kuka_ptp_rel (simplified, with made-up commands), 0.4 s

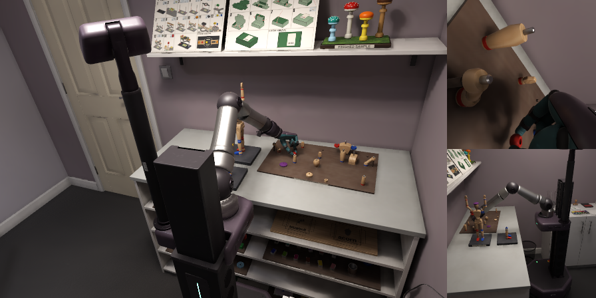R joints -11 61 -18 69 -47 40 53, 693 -139 37, -25 -50 -83, 90 -45 0, 6, tips 15 32 125, 15 61 126, 7 45 64, -10 42 57, -22 41 51. Torso joints 644. Base. Camera -644 -398 859, 77 39 -50, 39 -91 -10

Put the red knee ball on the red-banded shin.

PTP_REL {A1 -7.35, A2 -15.01, A3 -4.42, A4 21.31, A5 -3.07, A6 -11.95, A7 8.93}
GRIP(0.0)
SET_middle({middle_x 0.0, middle_y -0.5, middle_z 1.6})
SET_ring({ring_x 0.0, ring_y -0.8, ring_z 1.8})
SET_little({little_x 0.9, little_y -0.9, little_z 0.9})
